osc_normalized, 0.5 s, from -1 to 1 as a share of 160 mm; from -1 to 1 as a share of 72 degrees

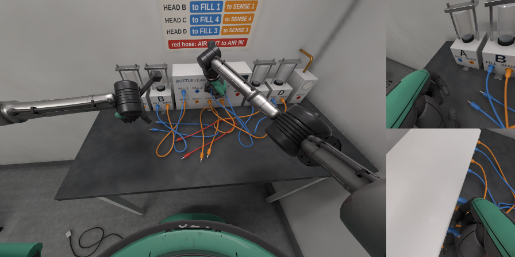R 648 -85 957, 33 34 -88, 4 -94 -35, 1, tips 16 34 107, 18 55 110, 7 45 63, -10 43 56, -22 42 51. L 457 192 980, 22 -15 -96, -57 -82 0, 14, tips 17 -27 107, 17 -67 108, 6 -44 74, -10 -40 66, -21 -39 59. Base. Head 0 47. Camera 106 -1 1351, 63 0 -78, 0 -100 0

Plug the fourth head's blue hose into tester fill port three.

[-0.070, -0.022, -0.002, 0.000, 0.000, 0.000, 1.00, 0.000, 0.000, 0.000, 0.000, 0.000, 0.000, 0.000, 0.000, 0.000, 0.000, 0.000, 0.000, 0.000, 0.000, 0.000, 0.000, 0.000, 0.000, 0.000, 0.000, 0.000, 0.71, 0.000, 0.000, 0.000, 0.000, 0.000, 0.000, 0.000, 0.000, 0.000, 0.000, 0.000, 0.000, 0.000, 0.000, 0.000, 0.004, 0.001, 0.001, 0.000, 0.000]
